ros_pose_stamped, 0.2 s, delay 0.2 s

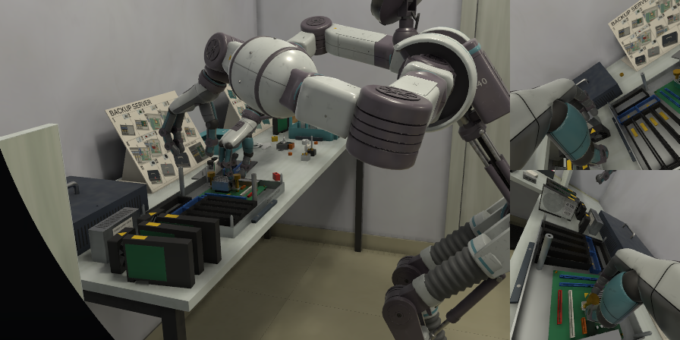R 630 146 853, 3 5 -100, 51 86 6, 11, tips 22 35 153, 24 78 155, 9 55 93. L 591 459 1016, 1 0 -100, -100 1 -1, 63, tips 22 -17 153, 30 -99 154, 6 -100 154. Base. Camera -33 1528 1325, 38 -88 -29, -92 -39 -4
right_pose: {position: {x: 0.6300, y: 0.1458, z: 0.8527}, orientation: {x: 0.262, y: 0.965, z: 0.026, w: 0.009}}
right_gripper: {position: 0.0105}
right_thumb: {thumb_x: 0.0217, thumb_y: 0.0354, thumb_z: 0.1532}
right_index: {index_x: 0.0237, index_y: 0.0779, index_z: 0.1553}
right_middle: {middle_x: 0.0089, middle_y: 0.0548, middle_z: 0.0931}
left_pose: {position: {x: 0.5905, y: 0.4587, z: 1.0158}, orientation: {x: -0.705, y: 0.710, z: -0.002, w: 0.002}}
left_gripper: {position: 0.0625}
left_thumb: {thumb_x: 0.0215, thumb_y: -0.0165, thumb_z: 0.1531}
left_index: {index_x: 0.0302, index_y: -0.0993, index_z: 0.1544}
left_middle: {middle_x: 0.0057, middle_y: -0.0996, middle_z: 0.1541}
base: {forward: 0.0000, left: 0.0000, turn_left: 0.000}

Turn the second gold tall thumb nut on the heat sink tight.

right_pose: {position: {x: 0.6299, y: 0.1454, z: 0.8522}, orientation: {x: 0.343, y: 0.939, z: 0.023, w: 0.011}}
right_gripper: {position: 0.0000}
right_thumb: {thumb_x: 0.0239, thumb_y: 0.0601, thumb_z: 0.1451}
right_index: {index_x: 0.0278, index_y: 0.0514, index_z: 0.1453}
right_middle: {middle_x: 0.0089, middle_y: 0.0538, middle_z: 0.0891}
left_pose: {position: {x: 0.5906, y: 0.4587, z: 1.0157}, orientation: {x: -0.705, y: 0.710, z: -0.002, w: 0.002}}
left_thumb: {thumb_x: 0.0214, thumb_y: -0.0166, thumb_z: 0.1531}
left_index: {index_x: 0.0306, index_y: -0.0987, index_z: 0.1544}
left_middle: {middle_x: 0.0057, middle_y: -0.0997, middle_z: 0.1541}
base: {forward: 0.0001, left: -0.0002, turn_left: 0.000}
